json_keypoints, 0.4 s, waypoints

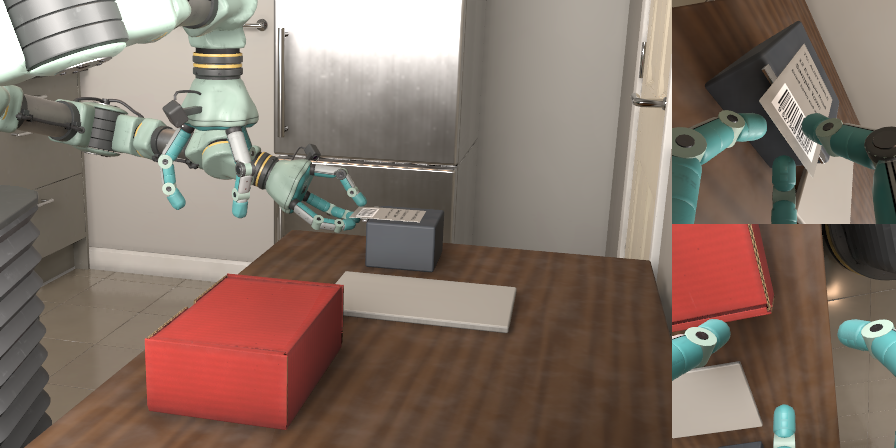R 489 -2 955, 0 0 -100, -56 83 0, 84, tips 0 -50 147, 43 25 147, -44 26 147. L 663 346 852, 90 -22 -37, 36 -9 93, 30, tips 0 23 147, 20 -11 146, -20 -11 146. Base. Camera 629 -1086 1205, 0 97 -25, 100 0 2
{"right": {"points": [489.4, -1.9, 1074.6, 518.7, -45.0, 954.6, 459.8, 41.2, 954.6], "thumb": [0.0, -50.2, 146.8], "index": [43.1, 25.2, 146.6], "middle": [-43.6, 25.6, 146.9]}, "left": {"points": [554.4, 372.6, 897.0, 671.7, 344.3, 875.6, 653.7, 348.6, 829.2], "thumb": [0.0, 23.2, 146.8], "index": [19.9, -11.2, 146.4], "middle": [-19.8, -11.4, 146.5]}, "base": [0.0, 0.0, 0.000]}

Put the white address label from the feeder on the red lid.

{"right": {"points": [489.6, -2.0, 1074.5, 518.9, -45.2, 954.5, 459.9, 41.3, 954.6], "thumb": [0.0, -50.8, 146.8], "index": [43.4, 25.5, 146.7], "middle": [-44.2, 25.8, 147.0]}, "left": {"points": [558.0, 371.6, 897.4, 675.3, 343.3, 876.1, 657.3, 347.6, 829.6], "thumb": [0.0, 23.5, 146.8], "index": [19.5, -11.4, 146.5], "middle": [-19.5, -11.9, 146.7]}, "base": [0.0, -0.1, 0.000]}
